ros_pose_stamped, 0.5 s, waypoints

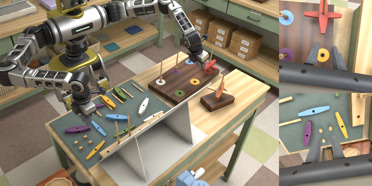R 506 -233 136, -1 0 -100, 100 4 -1, 27. L 530 441 131, 2 44 -90, 100 -5 -1, 29. Base. Camera 1229 -530 964, -58 46 -67, 62 78 0
right_pose: {position: {x: 0.5062, y: -0.2330, z: 0.1361}, orientation: {x: -0.692, y: -0.722, z: 0.002, w: 0.003}}
right_gripper: {position: 0.0265}
left_pose: {position: {x: 0.5298, y: 0.4414, z: 0.1308}, orientation: {x: -0.708, y: -0.669, z: -0.160, w: 0.157}}
left_gripper: {position: 0.0295}
base: {forward: 0.0000, left: 0.0000, turn_left: 0.000}

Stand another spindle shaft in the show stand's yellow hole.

right_pose: {position: {x: 0.5819, y: -0.2838, z: 0.1130}, orientation: {x: -0.598, y: -0.802, z: 0.001, w: -0.002}}
left_pose: {position: {x: 0.5511, y: 0.3248, z: 0.1535}, orientation: {x: -0.838, y: -0.499, z: -0.187, w: 0.119}}
